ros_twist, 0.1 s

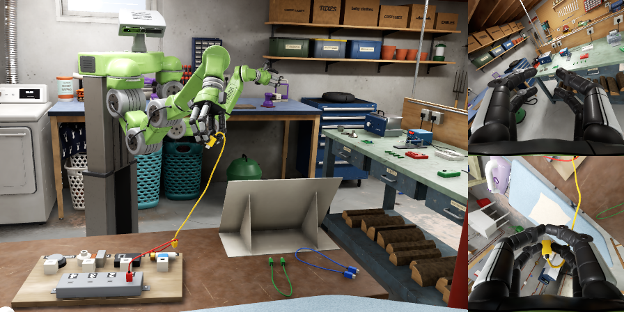R 527 -544 458, 8 -53 -84, 43 78 -45, 0, tips 18 -5 142, 18 5 143, -18 14 146, -18 -13 145. L 496 641 543, 54 83 -10, 71 -52 -48, 29, tips 18 23 147, 18 -23 146, -18 -23 146, -18 23 146. Base. Camera 916 -1624 726, -26 93 -26, 96 28 4

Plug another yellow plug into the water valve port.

right_twist: {linear: {x: 0.058, y: 0.013, z: 0.055}, angular: {x: 0.02, y: -0.17, z: -0.11}}
right_gripper: {position: 0.000}
right_thumb: {thumb_x: 0.000, thumb_y: -0.059, thumb_z: 0.053}
right_index: {index_x: 0.000, index_y: 0.085, index_z: 0.089}
right_middle: {middle_x: 0.000, middle_y: 0.075, middle_z: 0.087}
right_ring: {ring_x: 0.000, ring_y: -0.071, ring_z: 0.087}
left_twist: {linear: {x: 0.000, y: 0.000, z: 0.000}, angular: {x: 0.00, y: 0.00, z: 0.00}}
left_gripper: {position: 0.029}
left_thumb: {thumb_x: 0.000, thumb_y: 0.000, thumb_z: 0.000}
left_index: {index_x: 0.000, index_y: 0.000, index_z: 0.000}
left_middle: {middle_x: 0.000, middle_y: 0.000, middle_z: 0.000}
left_ring: {ring_x: 0.000, ring_y: 0.000, ring_z: 0.000}
cmd_vel: {linear: {x: 0.000, y: 0.000}, angular: {z: 0.00}}
